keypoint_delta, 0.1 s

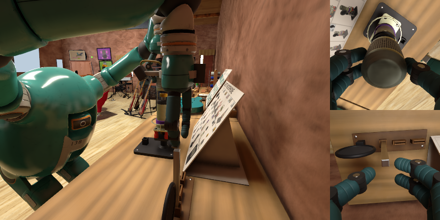R 23 125 288, 1 100 4, 26 -4 96, 24, tips 0 -21 146, 12 20 147, -12 20 147. L -8 38 597, 0 100 0, -97 0 -25, 43, tips 0 31 145, 12 -30 146, -12 -30 147. Base. Camera 328, 0 26 97, 100 1 0

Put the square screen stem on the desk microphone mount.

R500511500499500496501500504t500499501i500500500m500500500 L500505501515500504487500496t500491498i500506499m500507499 B500500500
